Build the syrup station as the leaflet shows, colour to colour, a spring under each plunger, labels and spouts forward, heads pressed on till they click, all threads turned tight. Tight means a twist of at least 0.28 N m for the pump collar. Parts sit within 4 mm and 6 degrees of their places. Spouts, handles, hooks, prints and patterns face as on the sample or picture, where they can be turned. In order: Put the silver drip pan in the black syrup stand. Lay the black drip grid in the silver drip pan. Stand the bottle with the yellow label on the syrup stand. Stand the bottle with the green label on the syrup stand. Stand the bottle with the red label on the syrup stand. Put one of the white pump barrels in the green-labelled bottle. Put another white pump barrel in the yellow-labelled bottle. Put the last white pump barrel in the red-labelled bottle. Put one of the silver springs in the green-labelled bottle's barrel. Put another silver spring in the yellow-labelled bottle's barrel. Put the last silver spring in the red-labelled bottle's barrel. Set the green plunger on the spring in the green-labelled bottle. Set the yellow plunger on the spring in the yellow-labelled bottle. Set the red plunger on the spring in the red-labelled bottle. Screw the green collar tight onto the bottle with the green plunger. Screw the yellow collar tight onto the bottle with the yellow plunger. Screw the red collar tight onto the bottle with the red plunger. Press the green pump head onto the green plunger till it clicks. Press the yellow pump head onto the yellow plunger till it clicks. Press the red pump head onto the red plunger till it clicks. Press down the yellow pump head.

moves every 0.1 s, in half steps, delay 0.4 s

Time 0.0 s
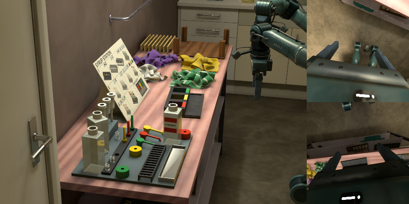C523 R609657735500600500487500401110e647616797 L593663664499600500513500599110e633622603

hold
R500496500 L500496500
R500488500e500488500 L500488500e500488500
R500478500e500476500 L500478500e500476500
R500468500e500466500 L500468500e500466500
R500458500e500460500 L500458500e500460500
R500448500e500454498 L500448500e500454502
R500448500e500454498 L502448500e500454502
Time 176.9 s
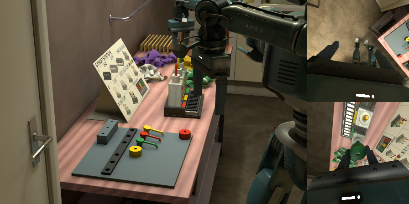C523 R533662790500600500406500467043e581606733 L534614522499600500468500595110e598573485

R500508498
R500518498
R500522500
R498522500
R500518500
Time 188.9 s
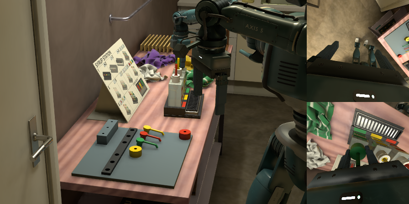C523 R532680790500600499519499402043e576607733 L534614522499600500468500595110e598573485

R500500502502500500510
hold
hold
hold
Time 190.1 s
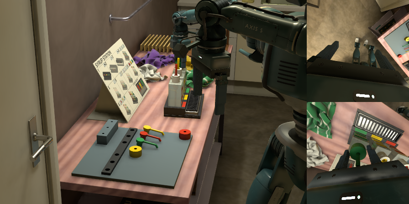C523 R532680790500600499558499419053e576607733 L534614522499600500468500595110e598573485

R500500500500390500500
R500500500500390500500
R500500500500390500500
R500500500498392500500
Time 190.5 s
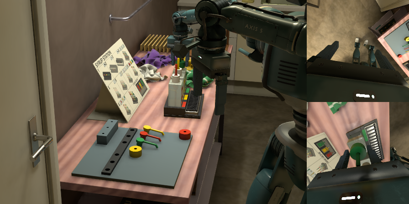C523 R532680790500600500599500488053e577608733 L534614522499600500468500595110e597573485

R500500500498392500500
R500500500500390500500e504508500
R500498500500390500500
R500500500500390500500
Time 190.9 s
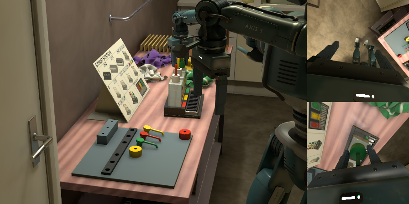C523 R532681790500600499577500564053e577608733 L534614522499600500468500595110e597573485

R500500502500390500500
R500500500500392500500
R500500500500392500500e504508500
R500500500500390500500
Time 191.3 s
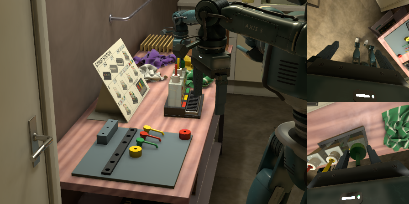C523 R532680790500600500505500600053e577609733 L534614522499600500468500595110e597573485

R500500500498398500500
R500500500500436500500
R500500500500476500500
hold
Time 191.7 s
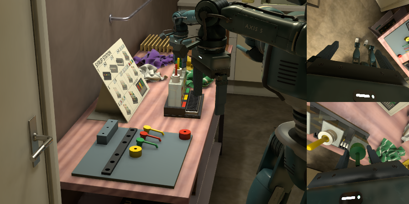C523 R532681790500600500431500572053e578610733 L534614522499600500468500595110e597573485

R500500500500500500489
R500500500500502500500
hold
hold
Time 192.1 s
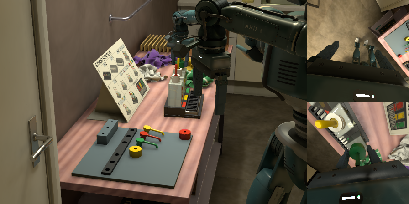C523 R532680790500600499413500549053e578610733 L534614522499600500468500595110e597573485

R500500500500508500494
R500500500500542500500
R500500500500580500500
R500500500500596500500
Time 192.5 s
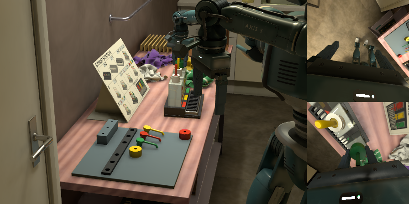C523 R532681790500600499413500549043e578610733 L534614522499600500468500595110e597573485

R500500500500600500500e498502500
R498500500500600500500
R498500500500602500500
R500500500500602500500
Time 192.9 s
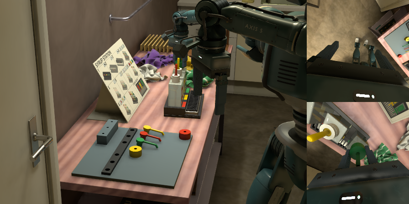C523 R532681790500600499447500585042e578609733 L534614522499600500468500595110e597573485

R500500500500600500500
R498500500502600500500e502502500
R498502500502602500500
R500502500502602502500
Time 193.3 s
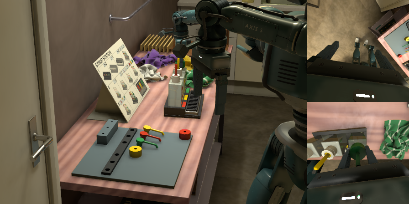C523 R532681790500600499519501598042e577609733 L534614522499600500468500595110e597573485

R500500500502602502500
R498500502500602502500
R498500502500600500500e496502498
R498502502502600500500
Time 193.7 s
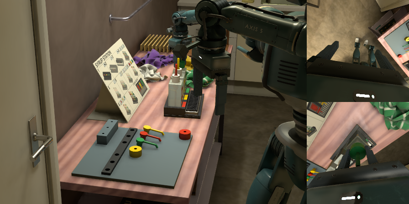C523 R532681790500600499581500558042e577608733 L534614522499600500468500595110e597573485

R500502500502600500500
R500502502502600502500
R500502502502594500500
R498502502502562500500
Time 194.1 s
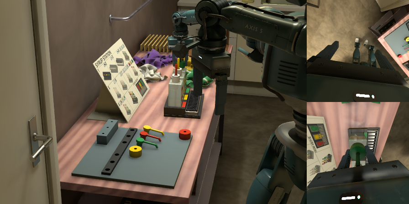C523 R532681790501600499599499486042e576608733 L534614522499600500468500595110e597573485

R498502500500528500500
hold
R498500500500508500492
hold
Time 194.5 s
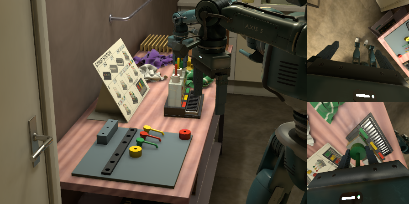C523 R532681790500600500575500433044e576607733 L534614522499600500468500595110e597573485

hold
R498500500500506502511
hold
hold
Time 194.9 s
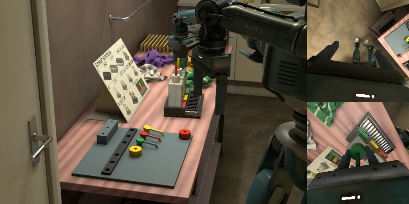C523 R532681790501600500573499431043e576607733 L534614522499600500468500595110e597573485

hold
hold
hold
hold
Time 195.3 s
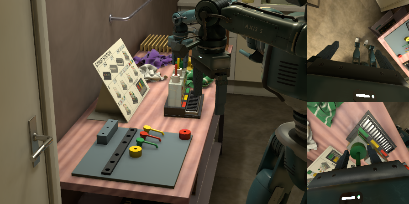C523 R532681790500600500571500430054e576607733 L534614522499600500468500595110e597573485

hold
R502502500
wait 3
R500482498
R500460498500498500504e518494505
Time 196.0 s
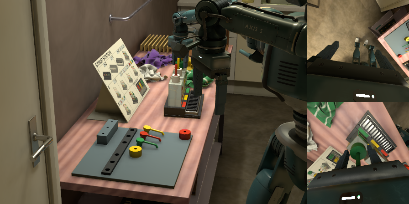C523 R532681790500600500571500430054e577607733 L534614522499600500468500595110e597573485

R500440490498492498500e528492501
R499432478498486500500e536482503
R497438456500480500500e552472504
R498450432500474500500e564476502
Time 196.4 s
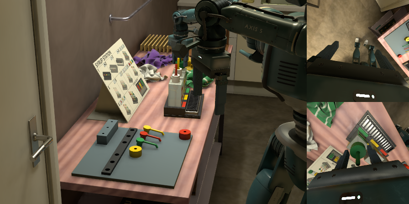C523 R532677790500600500572500430054e578606733 L534614522499600500468500595110e597573485

R495468410500472500500e566480498
R491484396500472500500e558484496
R487500390498470500500e544490495
R485510388498470500500e528494497
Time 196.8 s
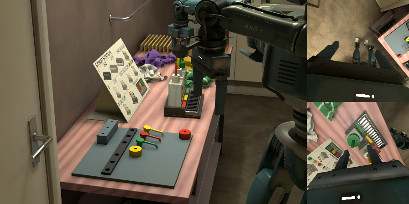C523 R532664781500600500581500441058e589601734 L534614522499600500468500595110e597573485

R483516387498470500500e514498498
R481522387498468498500e502502500
R477526391498470500500e490504502
R475526393498470500500e478506503
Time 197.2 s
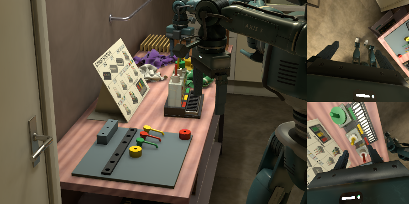C523 R529662758500600501592500460058e599599733 L534613522499600500468500595110e597573485

R473528393498470500500
R471530395498470500500
R469532397498470500500
R467534399498470500500
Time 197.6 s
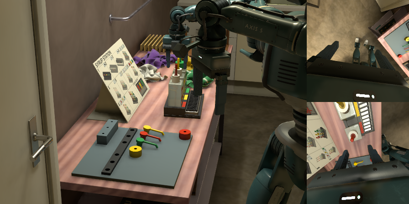C523 R525667734500600501598500482058e598599733 L534614522499600500468500595110e597573485

R465534401500470500500
R463534403500470500500e424524494
R461534403498470500500
R457534403498470500500
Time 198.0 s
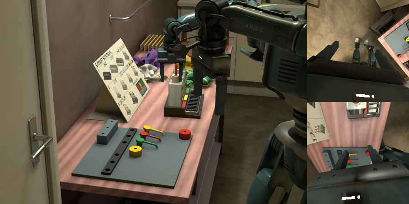C523 R518674711500600500600500505058e586600734 L534614522499600500468500595110e597572485

R455536403500470500500
R455538407500470500500
R453540409500470502500
R451542410500470502500
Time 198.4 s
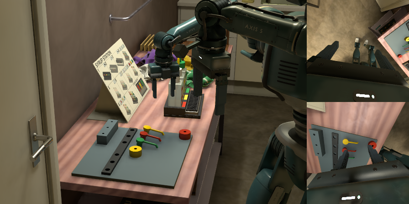C523 R509681690501600500596499528058e568606731 L534613522499600500468500595110e597573485

R451546412500470500500
R448548416498470500500e422530436
R450554422498472502500
R454556431500474502500
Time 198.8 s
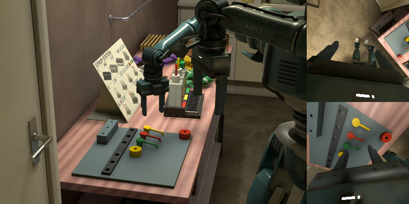C523 R499690670500600501587499549058e548613721 L534614522499600500468500595110e597573485

R469552453500480500500
R485540478500488500500
R494522492500494502500
hold
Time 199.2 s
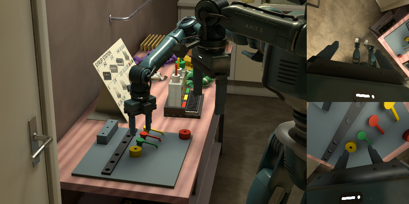C523 R488702653500600500575499567058e532620706 L534614522499600500468500595110e597573485

hold
hold
hold
hold
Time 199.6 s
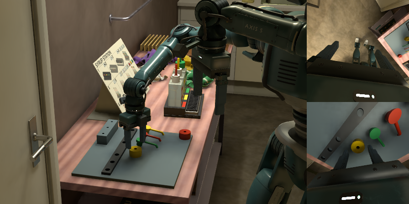C523 R486707650500600501570500571058e530623702 L534614522499600500468500595110e597573485

hold
R500498502
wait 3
R500512500
R500522500
